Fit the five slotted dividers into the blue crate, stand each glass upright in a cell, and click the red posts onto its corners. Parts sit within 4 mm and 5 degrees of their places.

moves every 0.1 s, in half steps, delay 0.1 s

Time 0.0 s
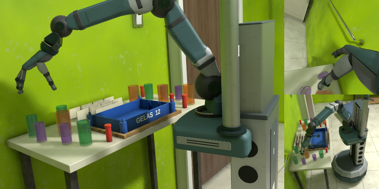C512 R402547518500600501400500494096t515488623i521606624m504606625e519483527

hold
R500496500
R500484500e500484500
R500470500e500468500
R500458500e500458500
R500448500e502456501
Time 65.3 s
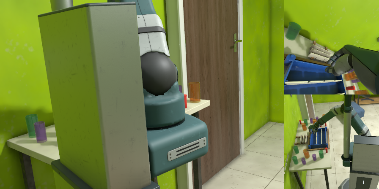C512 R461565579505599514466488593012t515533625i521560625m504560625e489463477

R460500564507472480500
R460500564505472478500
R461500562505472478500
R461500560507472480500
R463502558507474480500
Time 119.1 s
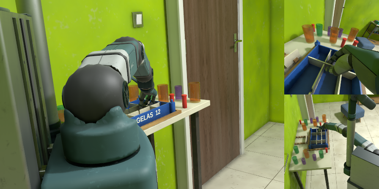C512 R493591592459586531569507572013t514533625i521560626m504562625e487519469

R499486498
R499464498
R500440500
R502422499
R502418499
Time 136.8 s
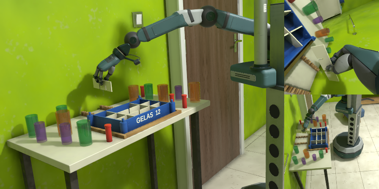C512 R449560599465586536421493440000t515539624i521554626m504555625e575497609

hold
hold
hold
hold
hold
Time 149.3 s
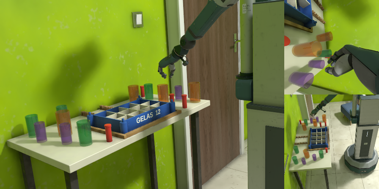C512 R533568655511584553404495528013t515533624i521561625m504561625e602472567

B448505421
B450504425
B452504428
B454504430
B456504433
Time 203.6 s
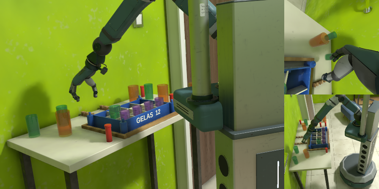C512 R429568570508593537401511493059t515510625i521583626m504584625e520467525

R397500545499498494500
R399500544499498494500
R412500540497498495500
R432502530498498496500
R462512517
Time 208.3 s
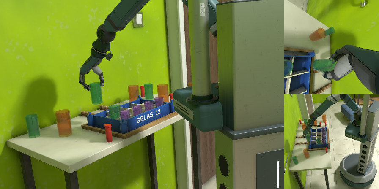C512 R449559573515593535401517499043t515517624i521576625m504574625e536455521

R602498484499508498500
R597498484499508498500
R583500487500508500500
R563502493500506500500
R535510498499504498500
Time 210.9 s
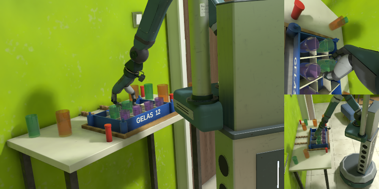C512 R476581570519593533402517507045t515515625i521577625m504575626e538455524

Ri500506500m500508500
Ri500503500m500505500
Rt500500499
R500494500t500501500
R500462500
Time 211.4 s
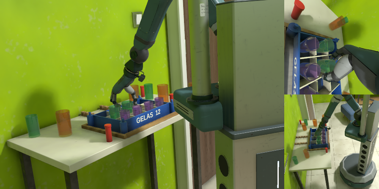C512 R476581570519593533402517507055t515511624i521582625m504581626e538455524

R496432500498502501500
R479436497496508504500
R456460493491514509500t500498500i500502500m500503500
R431482492487520513500
R417494490484524517500i500502500m500502500
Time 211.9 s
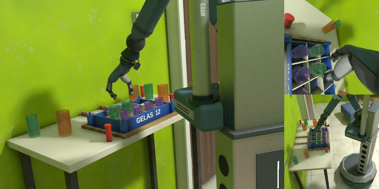C512 R470568568516595527402513513056t515511625i521582625m504583625e541452520

R411498487482524518500
R410500485482524518500
R410500485483524520500
R407500484481526521500
R407500484481526521500
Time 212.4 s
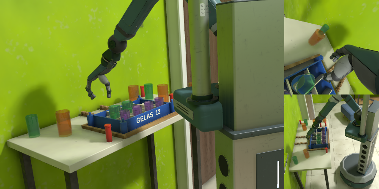C512 R445568564505600509406501535058t515510625i521583625m504584625e530459522

R407500484480524519500
R405500485480522519500
R404500483480522519500
R402500484479524520500
R402500484479524520500
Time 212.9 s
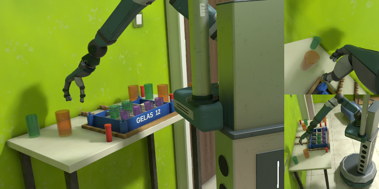C512 R419568560488599490417496555058t515510625i521584625m504584625e517469523

R402502484479522520500
R402502484479522520500
R401502485478522518500
R402500484477520516500
R418500488480518514500
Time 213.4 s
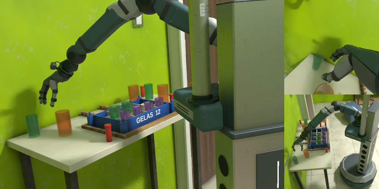C512 R392568554470592474431497572058t515510625i521584625m504584625e504485524

R436504489486514512500
R464514496493508508500
R488524499
R498516501
R501504502
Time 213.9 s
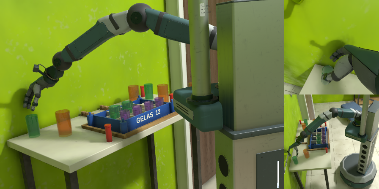C512 R380572552461587469437500578058t515510625i521584625m504584625e499495524

R501500502500500500500
hold
hold
R504524498
R505548497
R502552499
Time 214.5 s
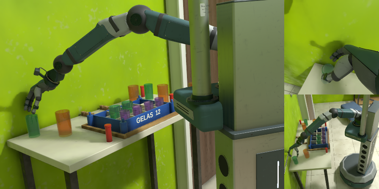C512 R380577552461587469437500578058t515510625i521584625m504584625e498497524

R500540500
R502524499
hold
hold
Rt500505500i500495500m500495500
hold
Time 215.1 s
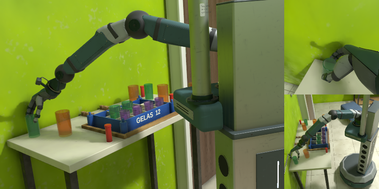C512 R380582552461587469437500578058t515510625i521584625m504584625e497500524

Rt500505500i500495500m500495500
Rt500504500i500495500m500495500
Rt500504500i500495500m500495500
Rt500504500i500495500m500495500
Rt500499500i500499500m500499500
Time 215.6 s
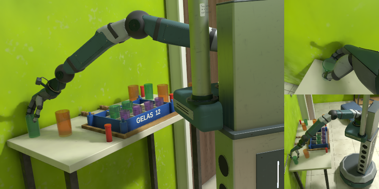C512 R380582552461587469437500578045t515516625i521576626m504576626e497500524

Rt500505499i500497499m500499499
Rt501511498i500494499m500498499
Rt501515498i500492499m500496499
Rt501513498
Rt501513498i499490499m500494499
hold
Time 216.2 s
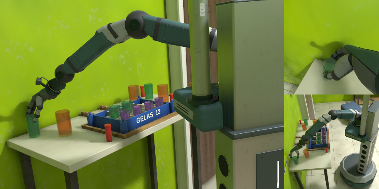C512 R380582552461587469437500578043t515518624i521576625m504576625e497500524

hold
R501464502t500513498
R501426502
R507400501
R517396503500502500500
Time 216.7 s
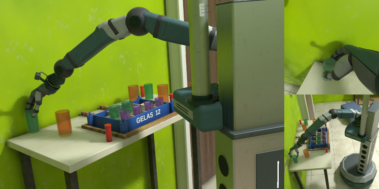C512 R380572552461587469437500578043t515517624i521575626m504575625e500492523

R537406511500504500500
R562424516500506500500
R584450520500508500500
R598474525500508500500
R604492528499510498500
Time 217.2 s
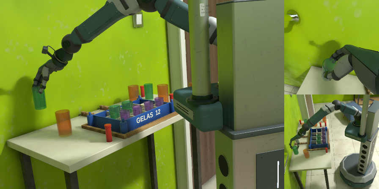C512 R393553556459586470441500580043t515517624i521575626m504575625e510476523

R604498528499510498500
R604500528499510498500
R606502527499512498500
R606502527500512500500
R607500529500512500500
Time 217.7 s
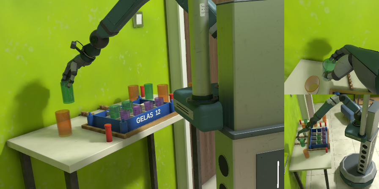C512 R423552564456586475450500587043t515517624i521575626m504575625e530458522

R607500529499514498500
R605500530499514498500
R605502530499516498500
R605502530499516498500
R607500529499518498500
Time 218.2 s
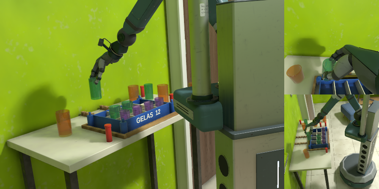C512 R448552571453586480461500592043t515517624i521575626m504575625e543452520

R607500529500518500500
R607500531500520500500
R606502532499520498500
R605508530499520498500
R597518527501520497500
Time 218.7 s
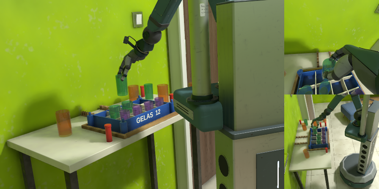C512 R479553580450586489479500598043t515517624i521575626m504575625e559446514

R566536520500514500500
R530548512
R511536508499502498500
R504514504
hold
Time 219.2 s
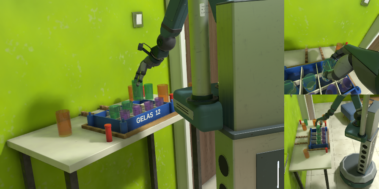C512 R490561583450587494488500599043t515517624i521575626m504575625e557447518

hold
hold
hold
R500522500
R499548503502498499500
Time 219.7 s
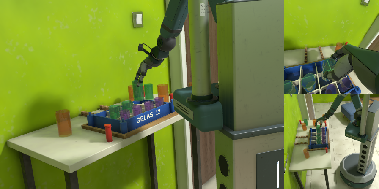C512 R490561583450587494488500599043t515517624i521575626m504575625e556448519

R497566504
R499572503
R500564500
R500550500
R502528499
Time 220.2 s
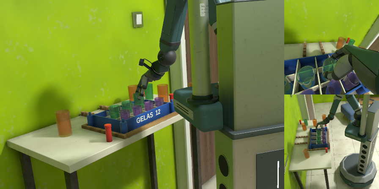C512 R490579584451587494487500599043t515517624i521575626m504575625e545455532

hold
hold
hold
Rt500510499i500493499m500496499
Rt500503500i500498500m500499500
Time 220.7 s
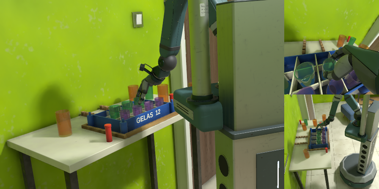C512 R490581584451587494487500599043t515517624i521575626m504575625e545456533

Rt500499500i500501500m500501500
Rt500497500i500503500m500503500
Rt500495500i500505500m500505500
Rt500495500i500507500m500506500
Rt500498500i500504500m500504500
hold
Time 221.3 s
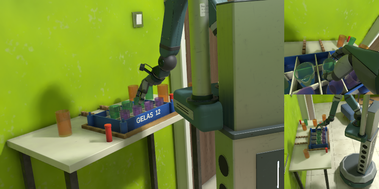C512 R490581584451587494487500599055t515511625i521582626m504581626e545456533

R500494500
R500464500
R502436508500502500500
R507438537501506497500
R512458572500508496500t500498500i500502500m500502500
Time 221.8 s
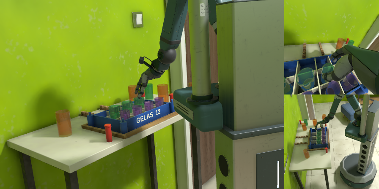C512 R490572585451587495488499599055t515512624i521582626m504582626e549452528

R513480597499510494500
R516494604502512495500
R519498605502510495500
R520500606502510495500
R520500606501508493500
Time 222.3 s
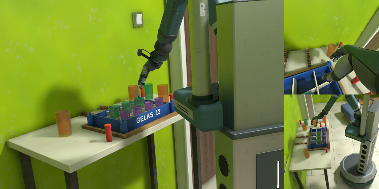C512 R493568611455589499497500600058t515510625i521584626m504583625e551454534

R520500606501508493500
R520498606502508495500
R520500606502506495500
R519500605501506493500
R519500605
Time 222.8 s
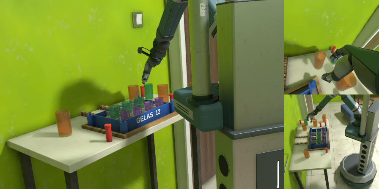C512 R498568642461592501504500600058t515510625i521584626m504583625e549465551

R520498606502504495500
R520500602500504496500
R517500588500504496500
R514502567
R509512536
